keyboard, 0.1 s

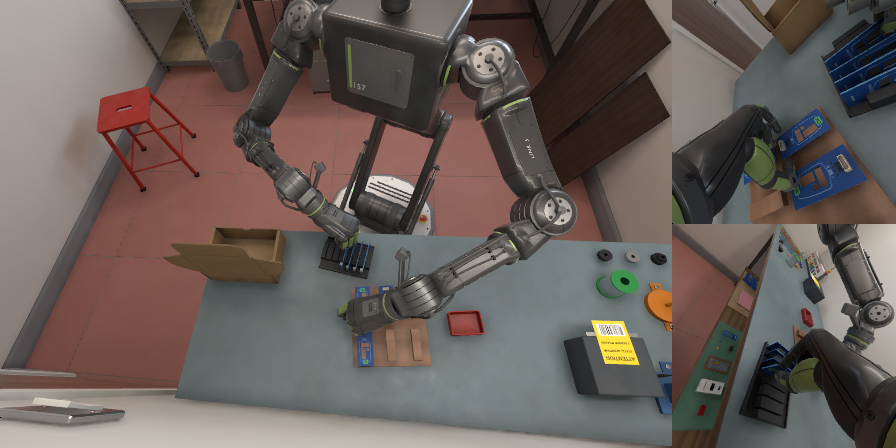R -31 764 342, 5 97 -24, 94 -13 -33, 0, tips 15 41 124, 17 52 125, 6 45 63, -10 42 56, -22 42 51. L 3 802 152, -2 99 -11, 100 2 1, 29, tips 16 -16 107, 16 -77 108, 6 -43 74, -10 -41 66, -22 -39 59. Base. Camera 813, -7 88 46, 100 8 0

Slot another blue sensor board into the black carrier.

R> f3 k1
